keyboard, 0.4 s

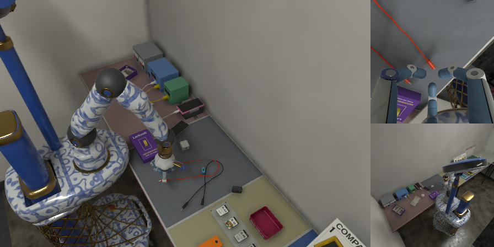R -95 1118 736, -8 100 -2, -84 -8 -54, 26, tips 0 -21 132, 18 11 132, -18 11 132. Base. Camera 1180, 0 73 69, 100 0 0

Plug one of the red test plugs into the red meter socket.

> d4 f10 w3
